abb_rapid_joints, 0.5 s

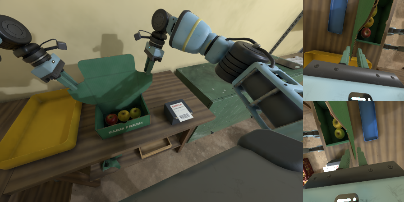R joints 123 26 -80 57 105 -92 -56, 647 -171 238, 0 34 -94, 100 0 0, 22. L joints 140 24 -118 59 135 -77 -64, 642 167 235, -1 -33 -95, -100 1 0, 22. Torso joints 398. Base. Head -20 46. Camera 193 -28 503, 65 -24 -72, -34 -94 0
T_ROB_R: MoveAbsJ [123.1,26.2,-80.2,57.4,104.8,-92.3,-56.4], vmax, fine, tool0;
T_ROB_R: g_MoveTo 22.4;
T_ROB_L: MoveAbsJ [140.4,23.7,-118.1,59.1,134.5,-77.3,-64.1], vmax, fine, tool0;
T_ROB_L: g_MoveTo 21.8;
Set_torso [397.8];
Set_base [0.0,0.0,0.0];
Set_head [-20.2,45.8];

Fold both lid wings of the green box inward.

T_ROB_R: MoveAbsJ [121.0,26.1,-80.2,58.7,103.8,-90.3,-55.8], vmax, fine, tool0;
T_ROB_R: g_MoveTo 12.4;
T_ROB_L: MoveAbsJ [139.7,23.3,-119.9,60.9,135.0,-73.8,-63.5], vmax, fine, tool0;
T_ROB_L: g_MoveTo 9.1;
Set_base [0.2,-0.2,0.0];
